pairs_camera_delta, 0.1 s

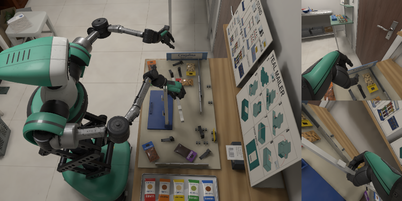R 145 -19 1396, 23 70 67, 97 -23 -9, 11, tips 15 34 123, 23 60 125, 6 60 125, -9 41 57, -21 40 52. L 130 -331 1500, 64 48 61, -7 82 -57, 22, tips 15 -21 124, 15 -73 126, 6 -43 74, -10 -40 66, -21 -39 60. Base. Camera 2079, -7 -57 -82

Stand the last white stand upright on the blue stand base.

R: position x=-5 y=-19 z=-12 rotation rx=-6.6 ry=+0.7 rz=-6.5 grip=-11 thumb thumb_x=+2 thumb_y=+17 thumb_z=-6 index index_x=-1 index_y=-9 index_z=-3 middle middle_x=-1 middle_y=-8 middle_z=-4 ring ring_x=-1 ring_y=+1 ring_z=-1 little little_x=+0 little_y=+0 little_z=-1 | L: position x=+0 y=+0 z=+0 grip=+1 thumb thumb_x=+0 thumb_y=+0 thumb_z=+0 index index_x=+0 index_y=+1 index_z=+0 middle middle_x=+0 middle_y=+0 middle_z=+0 ring ring_x=+0 ring_y=+0 ring_z=-1 little little_x=+0 little_y=+0 little_z=-1
